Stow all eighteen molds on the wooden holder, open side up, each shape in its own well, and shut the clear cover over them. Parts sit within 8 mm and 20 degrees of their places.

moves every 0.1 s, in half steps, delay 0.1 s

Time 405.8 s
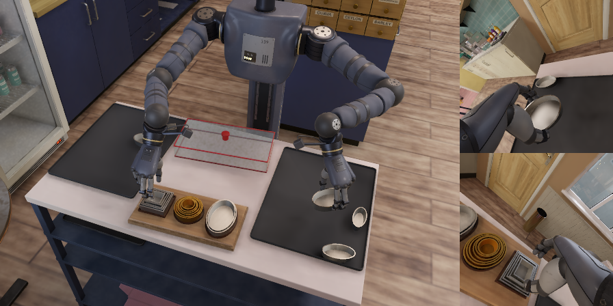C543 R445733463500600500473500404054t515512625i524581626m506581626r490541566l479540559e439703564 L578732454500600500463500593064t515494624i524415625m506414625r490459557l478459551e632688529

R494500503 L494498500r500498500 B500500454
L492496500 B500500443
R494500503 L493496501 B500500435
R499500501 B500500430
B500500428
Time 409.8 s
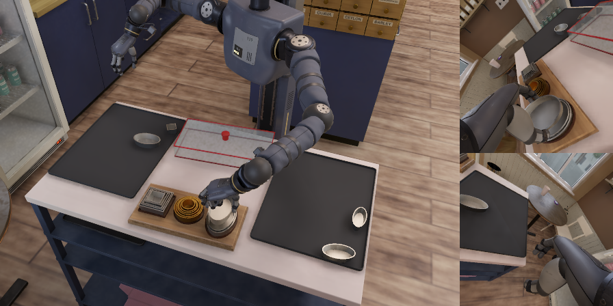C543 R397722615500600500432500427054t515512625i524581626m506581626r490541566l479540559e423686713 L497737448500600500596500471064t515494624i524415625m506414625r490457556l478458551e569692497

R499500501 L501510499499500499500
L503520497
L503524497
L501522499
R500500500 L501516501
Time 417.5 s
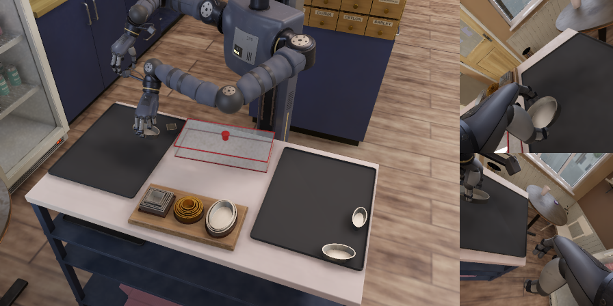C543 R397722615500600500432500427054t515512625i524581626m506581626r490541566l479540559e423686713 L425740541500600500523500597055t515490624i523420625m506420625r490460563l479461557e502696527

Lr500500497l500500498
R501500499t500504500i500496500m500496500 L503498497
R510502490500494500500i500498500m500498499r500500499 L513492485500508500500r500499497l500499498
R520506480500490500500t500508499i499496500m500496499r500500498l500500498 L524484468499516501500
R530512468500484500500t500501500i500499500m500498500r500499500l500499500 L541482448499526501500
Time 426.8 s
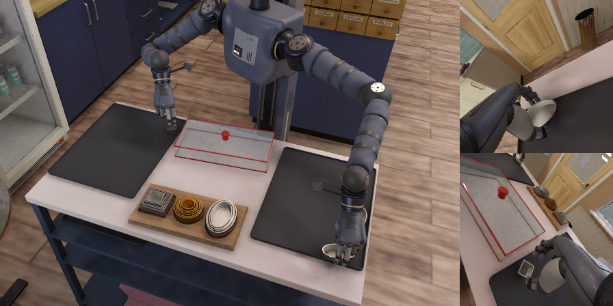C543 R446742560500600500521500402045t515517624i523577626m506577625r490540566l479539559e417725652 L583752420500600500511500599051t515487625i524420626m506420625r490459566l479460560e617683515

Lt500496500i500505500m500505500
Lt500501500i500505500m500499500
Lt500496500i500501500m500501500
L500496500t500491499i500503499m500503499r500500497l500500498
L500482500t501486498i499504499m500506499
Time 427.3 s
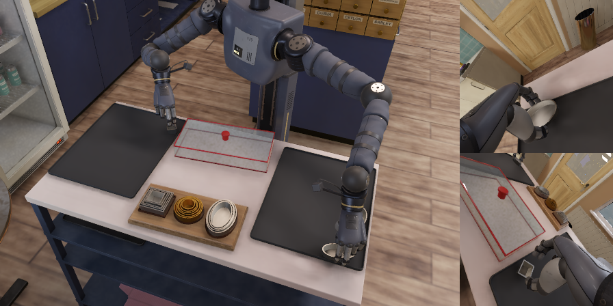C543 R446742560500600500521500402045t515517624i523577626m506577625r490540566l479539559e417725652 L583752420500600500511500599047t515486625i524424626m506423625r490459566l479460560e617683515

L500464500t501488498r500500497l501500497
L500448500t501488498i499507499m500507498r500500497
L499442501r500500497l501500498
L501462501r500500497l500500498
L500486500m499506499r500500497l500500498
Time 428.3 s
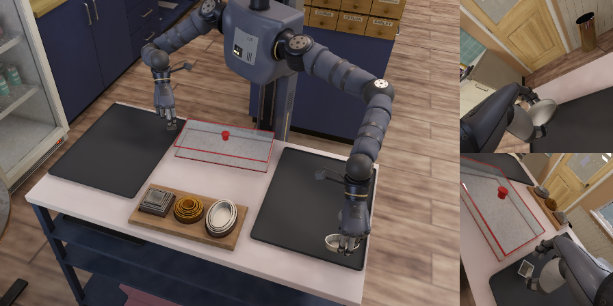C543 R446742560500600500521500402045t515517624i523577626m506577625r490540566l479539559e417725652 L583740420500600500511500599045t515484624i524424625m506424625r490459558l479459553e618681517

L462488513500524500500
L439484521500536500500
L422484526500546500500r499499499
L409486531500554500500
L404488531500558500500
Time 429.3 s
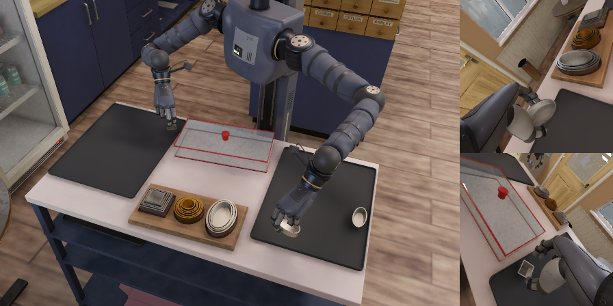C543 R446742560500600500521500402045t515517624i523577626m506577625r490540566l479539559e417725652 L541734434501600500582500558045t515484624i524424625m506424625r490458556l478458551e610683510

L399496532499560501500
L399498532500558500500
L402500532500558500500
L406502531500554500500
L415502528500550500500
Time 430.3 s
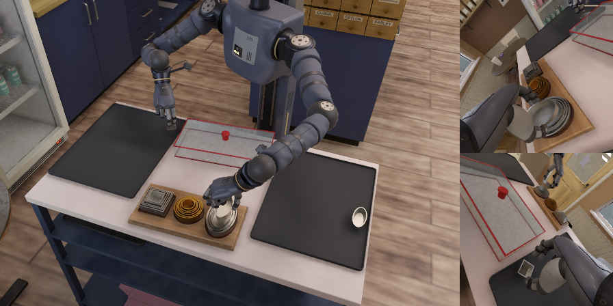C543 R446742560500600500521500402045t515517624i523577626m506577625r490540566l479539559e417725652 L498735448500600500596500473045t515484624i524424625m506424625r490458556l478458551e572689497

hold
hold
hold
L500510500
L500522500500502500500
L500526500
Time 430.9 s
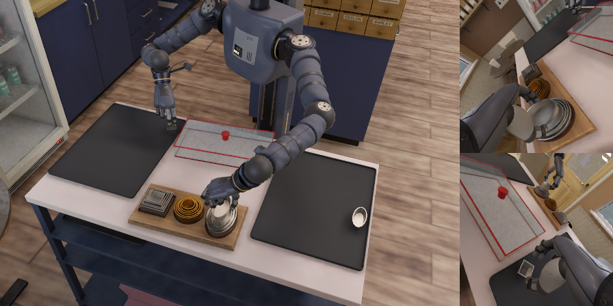C543 R446742560500600500521500402045t515517624i523577626m506577625r490540566l479539559e417725652 L497736448500600500596500471045t515484624i524424625m506424625r490458556l478458551e570690497

L500522500t500488499m501506499r500499500
L500516500
L500512500t500491499i500505500m500505499
Lt500497500i500501500m499502500r500501500
L500502500t500501500i500499500m499499500
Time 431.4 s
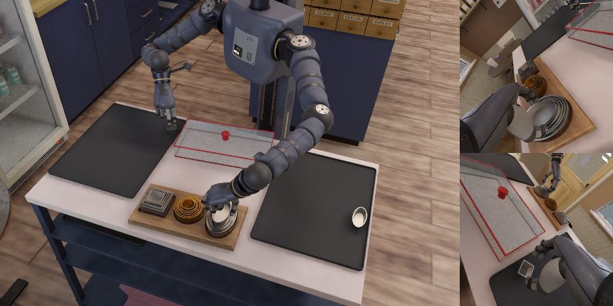C543 R446742560500600500521500402045t515517624i523577626m506577625r490540566l479539559e417725652 L497742448500600500595500470045t515484624i524424625m507424625r490457556l478458551e569692497

Lt500502500i500498500m500498500
L501500501t500503500i500496500m500496500
Lt500504500i500495500m500496500
Lt500505500i500494500m500494500r500500503l500500503
Lt500503500r500501504l500501503
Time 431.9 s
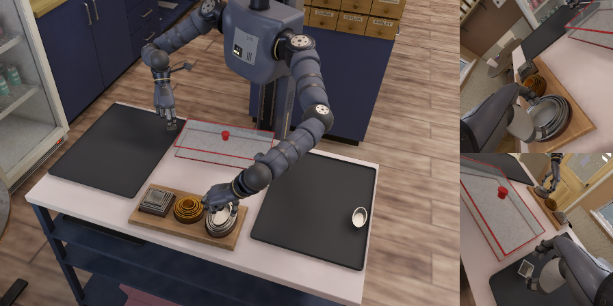C543 R446742560500600500521500402045t515517624i523577626m506577625r490540566l479539559e417725652 L497742448500600500596500470053t515488625i524420626m506420625r490458556l478458551e570692498

Lr500501508l501502506
hold
Ll500500503
Lr500500502l500500502
Lr500500502
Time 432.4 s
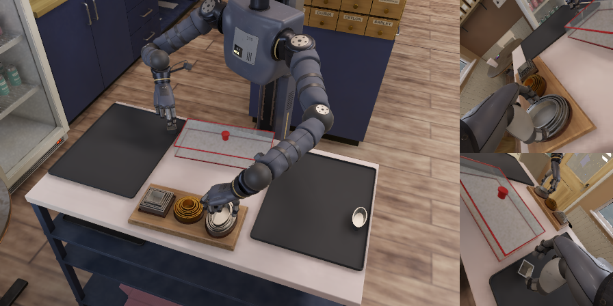C543 R446742560500600500521500402045t515517624i523577626m506577625r490540566l479539559e417725652 L497742448500600500596500470060t515491625i524416626m506416625r490459564l478460558e570692498

hold
L500498500l501500501
L500486500
L500472500
L500458500
L499456501l500501500
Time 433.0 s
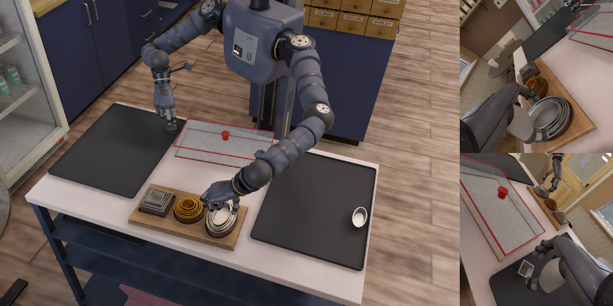C543 R446742560500600500521500402045t515517624i523577626m506577625r490540566l479539559e417725652 L497738448500600500596500470060t515491625i524416626m506416625r490459566l479460559e570691497

L499470501
hold
hold
hold
L521498502t500496500i500504500m500504500
L545494503
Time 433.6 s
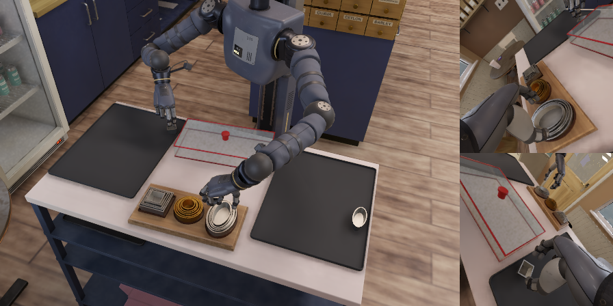C543 R446742560500600500521500402045t515517624i523577626m506577625r490540566l479539559e417725652 L497733448500600500596500470060t515491625i524416626m506416625r490459566l479461559e570689497

L572494502500502500500t501500500i500501500m500501500
L590498503500504500500t501495500i500502500m500503500r500500499e572494513
L603502505500504500500t500498500i500501500m500501500r500501500e579492517
L609502505501504501500t500497500i500502500m500502500e579494523
L612502505501504501500t499500500i500501500e572490522
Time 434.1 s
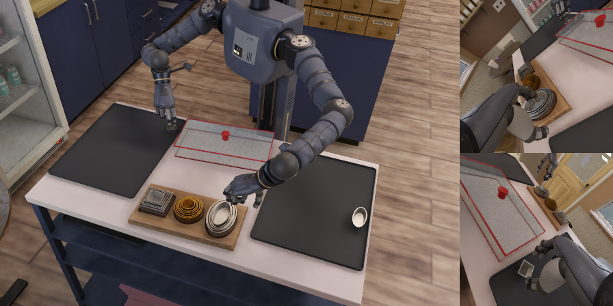C543 R446742560500600500521500402045t515517624i523577626m506577625r490540566l479539559e417725652 L517733449500600500595500468051t515486625i524420626m506420626r490460566l479461559e586688500

L610504503500504500500i500500499
R500498500 L610506503500504500500i500499500
L612508505501504499500i500499500
L612508505501504499500
L612510505
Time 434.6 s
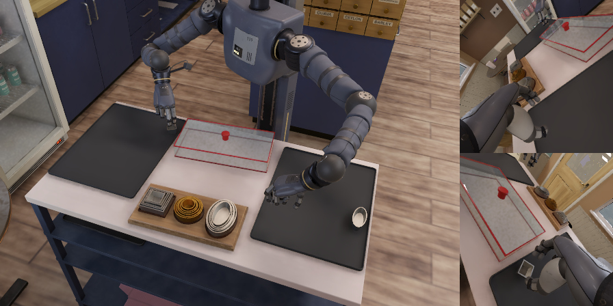C543 R446742560500600500521500402045t515517624i523577626m506577625r490540566l479539559e417726652 L547734450500600500594500465051t515486625i524420625m506420626r490460566l479461559e605686507

L610510503500504500500
L610512503500504500500
L610514503501504499500
L609514505501504499500
L603514505500504500500
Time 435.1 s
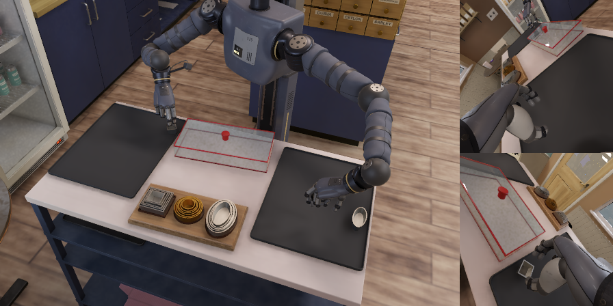C543 R446742560500600500521500402045t515517624i523577626m506577625r490540566l479539559e417726652 L578737451500600500592500462051t515486625i524420625m506420626r490460566l479461559e614683513

L595516505
L579514503500502497500
L564512502500504497500
L545512503
L530510502
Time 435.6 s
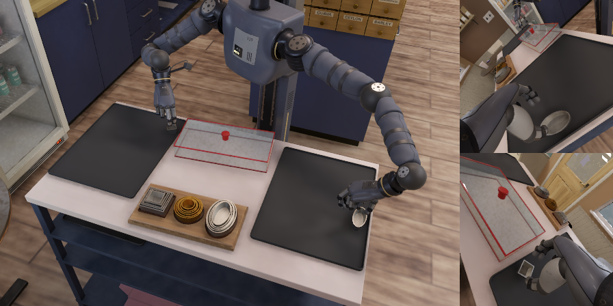C543 R446742560500600500521500402045t515517624i523577626m506577625r490540566l479539559e417726652 L601741452500600500591500459051t515486625i524420625m506420626r490460566l479461559e616683514

L516504502500500500500
hold
hold
hold
L499516499
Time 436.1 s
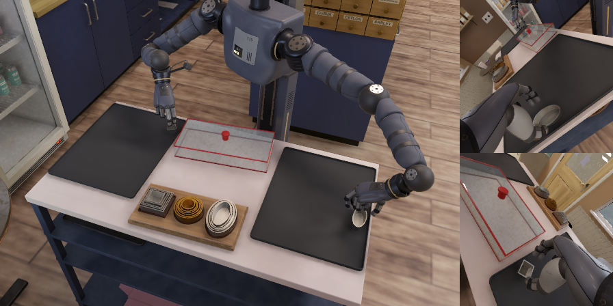C543 R446742560500600500521500402045t515517624i523577626m506577625r490540566l479539559e417726652 L605742452500600500591500459051t515486625i524420625m506420626r490460566l479461559e615684514

L499530499
L497536500
L500532500
L500526500
L500518500t500496500i500504500m500505500
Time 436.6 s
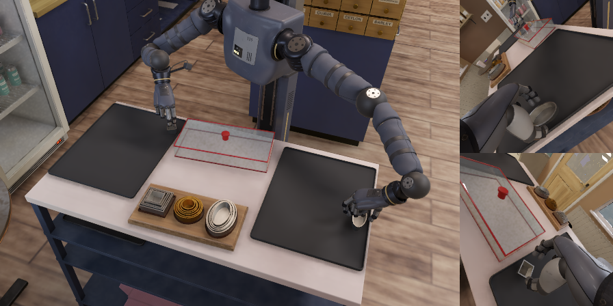C543 R446742560500600500521500402045t515517624i523577626m506577625r490540566l479539559e417726652 L605750452500600500591500459051t515486625i524420625m506420626r490460566l479461559e613686513

Lt500495500i500505500
L500502500i500505500m500505500
Lt500495500i500505500m500505500
Lt500495500i500505500m500505500
Li500505500m500505500
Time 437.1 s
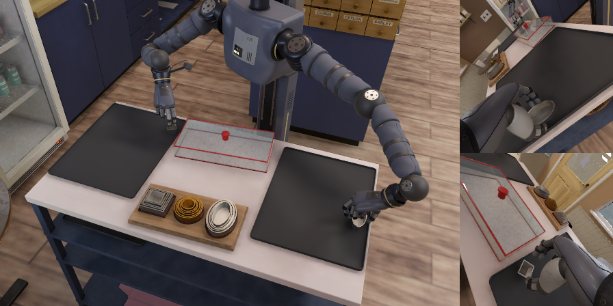C543 R446742560500600500521500402045t515517624i523577626m506577625r490540566l479539559e417726652 L605752452500600500591500459039t515481625i524426625m506427626r490460566l479461559e612687512

Lt500499500i500501500m500501500
Lt501494499i500502500m500502499r500499499
L501498501t501489498i499503499m500504498r500500497l500499498
L501482501t501487497i499505499m500506498l501500497
L499464501r500500497l501499497
L499448501t500488498i499507499m500507498r500500497l501499497
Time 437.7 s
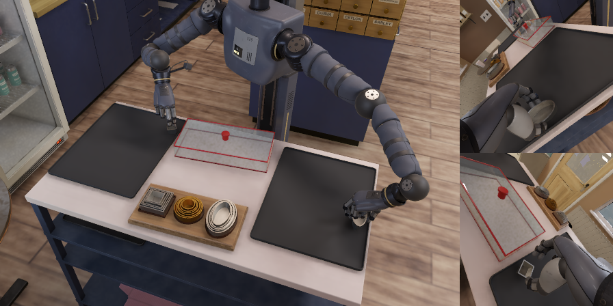C543 R446742560500600500521500402045t515517624i523577626m506577625r490540566l479539559e417726652 L605750452500600500591500459036t515479625i524428625m506428625r490460564l479461558e613687512

L500444500r500500497
L500462500r500500497l500500498
Li500506499r500500497l500500498
hold
Lr500499497l500499498
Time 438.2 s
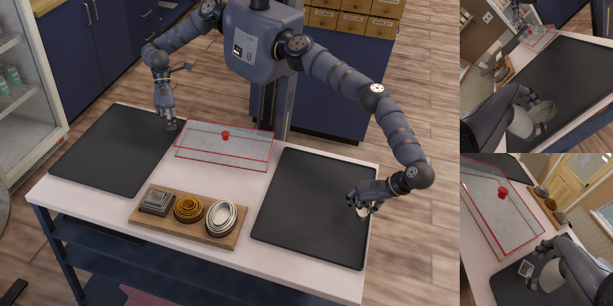C543 R446742560500600500521500402045t515517624i523577626m506577625r490540566l479539559e417726652 L605740452500600500591500459035t515479625i523428625m506429625r490460560l479460554e615684514

hold
hold
L480494500r500499499l500499499
L456488498
L431486498500498500500
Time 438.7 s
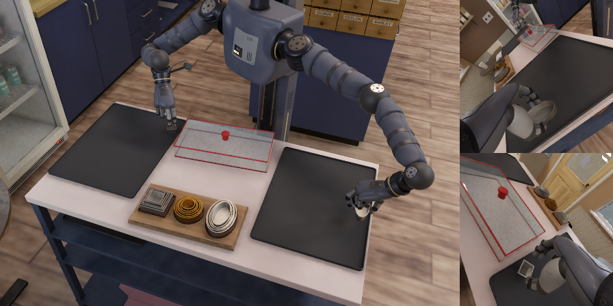C543 R446742560500600500521500402045t515517624i523577626m506577625r490540566l479539559e417726652 L604740452500600500591500459035t515479625i524428625m506429625r490459557l478459552e615683514

L412486497500496500500r499498499
L398486497500496500500
L391486495500496500500
L390488497500496500500
L388490495499496501500e475506480
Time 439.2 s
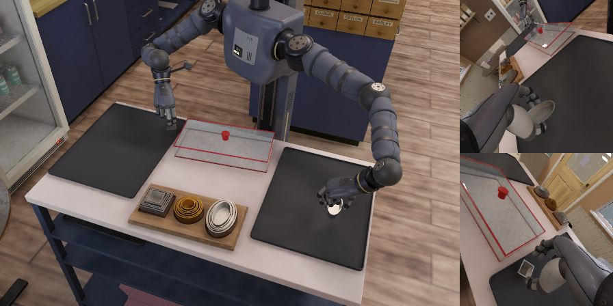C543 R446742560500600500521500402045t515517624i523577626m506577625r490540566l479539559e417726652 L580736451501600500592499461035t515479625i524428625m506429625r490457556l478458551e615683514

L388492495499496501500e469506477
L388492495501496501500e461504474
L390492497501494501500e455508471
L388494495
L390498497499496501500
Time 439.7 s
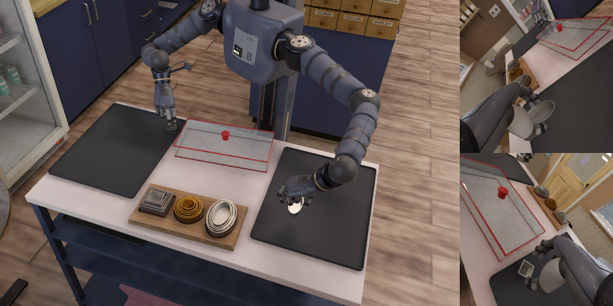C543 R446742560500600500521500402045t515517624i523577626m506577625r490540566l479539559e417725652 L549734450500600501594500465035t515479625i524428625m506429625r490457556l478458551e605685507

L388496495499496501500
L387498497500496500500
L390500497500496500500
L395500497499496501500
L405502495497496500500
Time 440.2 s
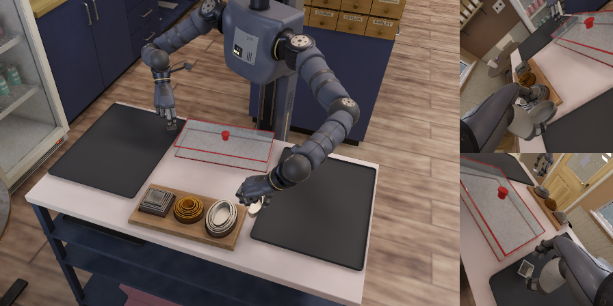C543 R446742560500600500521500402045t515517624i523577626m506577625r490540566l479539559e417725652 L519734449500600501595500468035t515479625i524428625m506429625r490457556l478458551e587688500

L421504497
L435504497500498500500
L453504498t501487498
L469504500499498501500
L486502500
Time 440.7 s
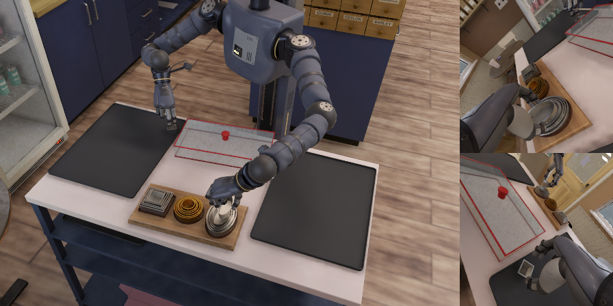C543 R446742560500600500521500402045t515517624i523577626m506577625r490540566l479539559e417725652 L499735448501600500596500470035t515479625i524428625m506429625r490457556l478458551e571690497

hold
hold
R500516500499500499500 L500510500
R499530501 L500522500e500502500
R499536501 L500526500
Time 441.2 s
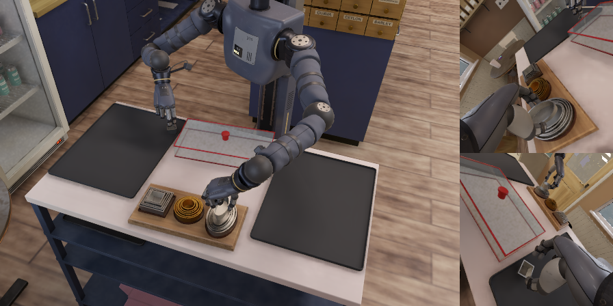C543 R446743560500600500521500402045t515517624i523577626m506577625r490540566l479539559e417726653 L497736448500600500596500471035t515479625i524428625m506429625r490457556l478458551e569690497

R500532500 L500522500
R500526500 L500518500
R500518500t500504500i500495500m500496500 L500510500t501490498i499505499m500505499
R500510500t500505500i500494500m500495500 L501506501t500497500i500502500m500502500
R501504501i500494500 Lt500501500i500499500m500499500
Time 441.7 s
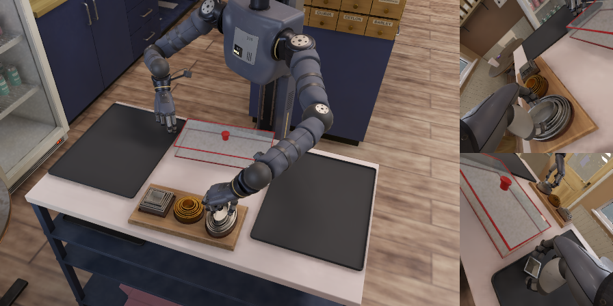C543 R446751560500600500521500402044t515517624i523576626m506576625r490540566l479539559e419729655 L497741447500600500596500471035t515479625i524428625m506429625r490457556l478458551e569692497

Rt500504500i500494500m500495500 Lt500502500i500498500m500498500
Rt500504500i500494500m500495500 L500500500t500503500i500496500m500496500
R500500500t500499500i500499500m500495500 Lt500504500i500495500m500496500
Rt500501500i500498499m500499500 L500498500t500505500i500494500m500493500r500502504l501502502
Rt501506499i500496499m500499499r500500499 L500486500i500496500m500493500r500501503l501502503
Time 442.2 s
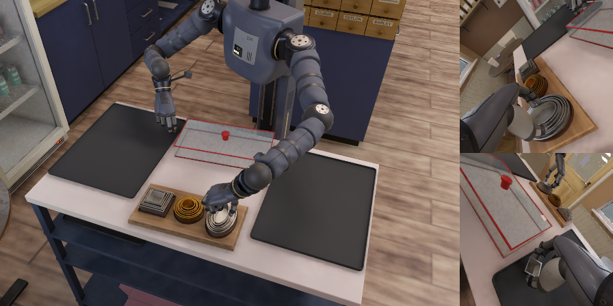C543 R446752560500600500521500402033t515521625i524569626m506569625r490540566l479539559e419729656 L497742448500600500596500471043t515483625i524424626m506425626r490457556l478458551e569692497

R500498500t501512498i500494499m500498499r500500497l500500497 L500472500t500502500m500497500r500502507l501502506
R500482500t501513498i499494499m500496499l501500497 L500458500r500500504l500501505
R500464500m500496499r500500497 L500454500
R500446500t501512497i499492498m500494498r500500497l501501498 L499470501t500499500r500500502l500500502
R500436500l500500498 Lr500500502l501500502
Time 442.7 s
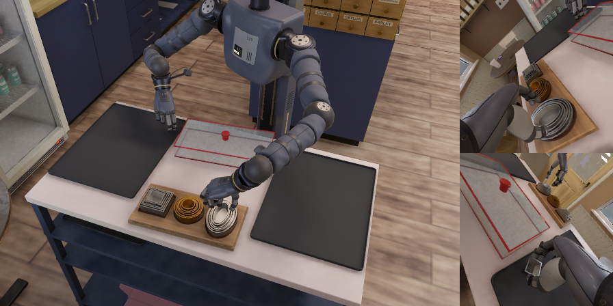C543 R446748560500600500521500402031t515523624i524568626m507569625r490540563l479539557e418728654 L497734448500600500596500471051t515486625i524421626m506420626r490459563l478461557e570689497

R500436500r500500497l500500498 Lr500500502
R500444500t501512498r500500497l500500498 Lr500500502
R501466501
Rr500501497l500501498 L501500501r500501501
hold
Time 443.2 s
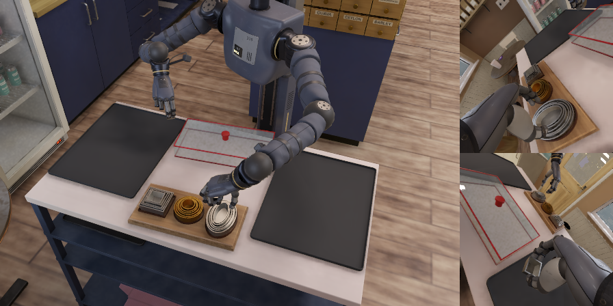C543 R446734560500600500521500402031t515522624i524568626m507569625r491540559l479540554e415722649 L497733448500600500596500471050t515486625i524421626m506420626r490459565l479461559e569689497

hold
Rr499501499l500501499 B500500501
B500500510
B500500526
Rr500501499 L504500499 B500500544
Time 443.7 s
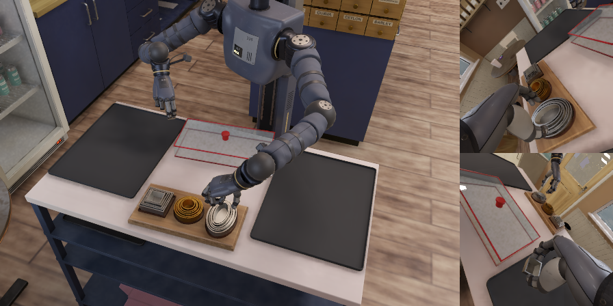C543 R447734558501600500523500403031t515522624i524568626m507569625r490542557l478541552e415722648 L500733447500600500596500473050t515486625i524421626m506420626r490460566l479461559e571689497

R503498497 B500500557
L507500499 B500500564
B500500564
R500500500 B500500558
B500500546
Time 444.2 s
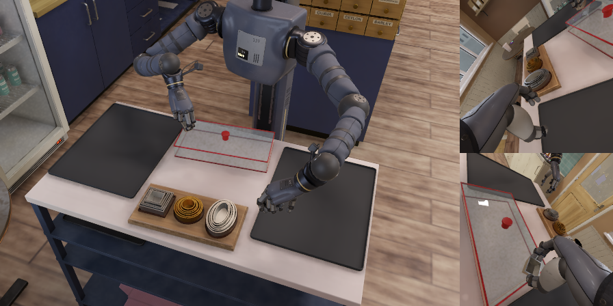C543 R466733540500600500544500410031t515522624i524568626m507569625r490542556l478542551e414722623 L542733443500600500600500495050t515486625i524421626m506420626r490460566l479461559e598689507

R499500501 L497500500 B500500531
L494500500 B500500513
R496500504
hold
R499500501 L497498500
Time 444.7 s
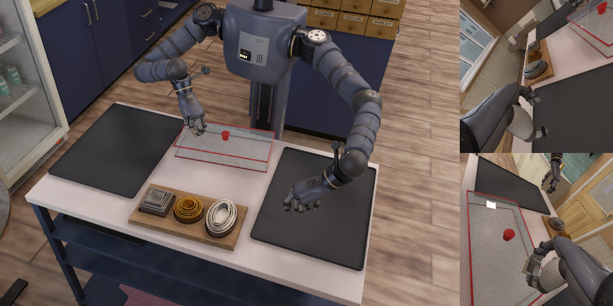C543 R473733535500600500550500414031t515522624i524568626m507569625r490542556l478542551e416722611 L556733444500600500600500502050t515486625i524421626m506420626r490460566l479461559e610689514

hold
hold
hold
Rt502513498m499495499r500501500
hold
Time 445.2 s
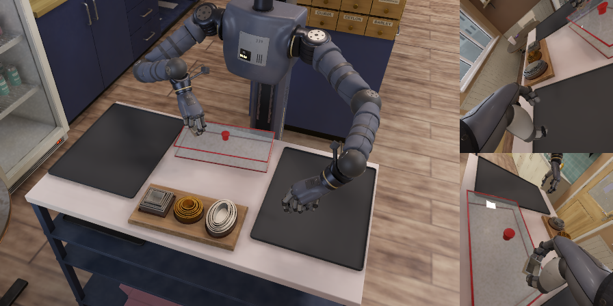C543 R473734535500600500550500414031t515522624i524568626m507569625r490542556l478542551e416722611 L555733444500600500600500502050t515486625i524421626m506420626r490460566l479461559e609689513

hold
R496496487500504500500 L489496517500496500500
R489492472500510500500 L477490537500492500500
R483492455500516500500 L466488559500488500500
R479492442500520500500 L456488575500484500500
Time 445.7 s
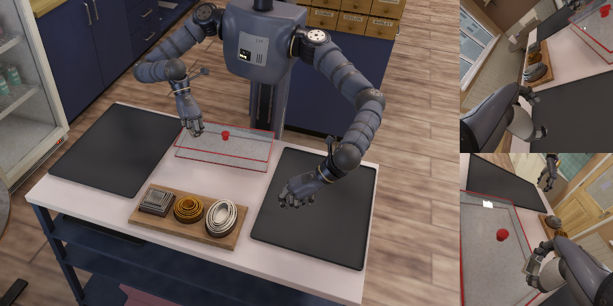C543 R471732531500600500546500411031t515522625i524568626m506569625r490543556l478542551e416721609 L552731449500600500600500506050t515486625i524421626m506420626r490460566l479461559e613689515

R475494432500524500500 L447490586500480500500
R474496428500524500500 L442490592501480501500
R472496426499524501500 L440492596501480501500e530490519
R471496425499526501500 L440492596501480501500e521486513
R471498425499526501500 L440494596501480501500
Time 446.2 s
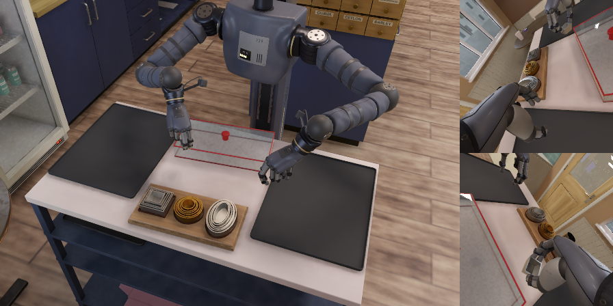C543 R464731512500600500525500403031t515522625i524568626m506569625r490543556l478542551e421718599 L538729473501600499597500524050t515486625i524421626m506420626r490460566l479461559e625688522

R471500425499526501500 L441496594501478501500
R472500423499526501500 L441496594500478500500
R474502425499526501500 L440498596500480500500
R472504426499526501500 L440500596501480501500
R471504425499526501500 L441500594501478501500
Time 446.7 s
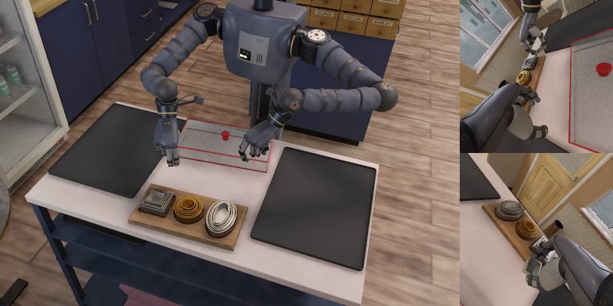C543 R457731492500600501502501400031t515522625i524568626m506569625r490543556l478542551e428713587 L522728499500600499591500542050t515486625i524421626m506420626r490460566l479461559e624687521

R472504423497526500500 L441502594503478500500e435502466
R474506425497524500500 L440504593503478500500
R474508431499524501500 L444504589500480500500
R475508435499522501500 L449506582500482500500
R481506446499518501500 L457506568501484501500
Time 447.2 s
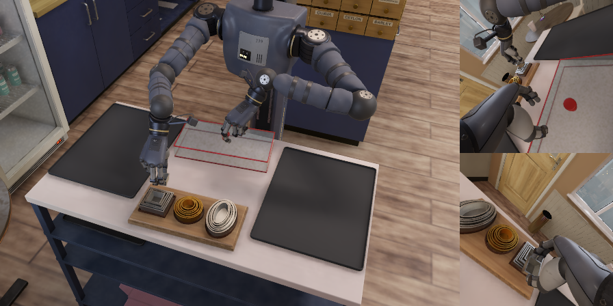C543 R449733472500600501479501402031t515522625i524568626m506569625r490543556l478542551e440704574 L506729524500600499581500559050t515486625i524421626m506420626r490460566l479461559e605689512

R485506456499514501500e543458469 L467506555501488501500
R489506469499512501500e533462476 L476506541500492500500
R493504479499508501500e526470483 L483506528500494500500
R496502490 L491504514
hold
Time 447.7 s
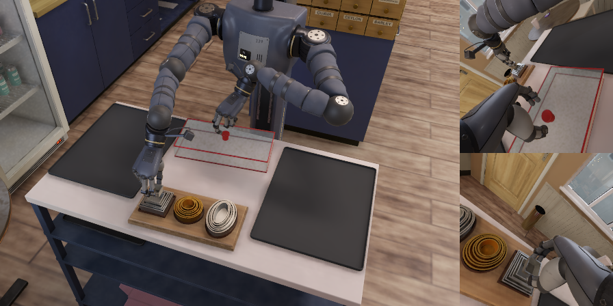C543 R446735463500600501468500405031t515522625i524568626m506569625r490543556l478542551e451694566 L499731535499600500575501566050t515486625i524421626m506420626r490460566l479461559e587692508

hold
R500500500
R500500500500502500500
R500500500
Rt500513497
R500500500t500514496m500495498 L501502501
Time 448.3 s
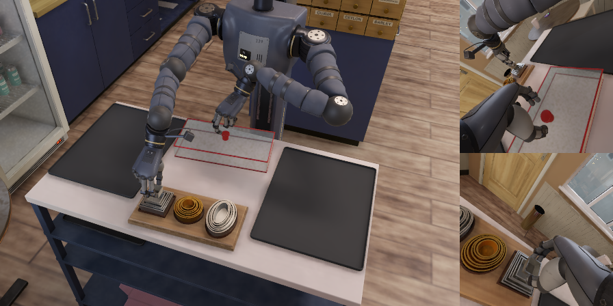C543 R445735463500600500468500405031t515522625i524568626m506569625r490543556l478542551e452693566 L499731535499600500575501566050t515486625i524421626m506420626r490460566l479461559e586692508

R499510501500498500500t501515496i499492498m500494498 L500516503
R499520501 L499530504501500499500e499510501
R497524500500498500500t502515497e497504503 L497534503
R497522500e496500501 L499530501
R499516501e496502501 L501526501
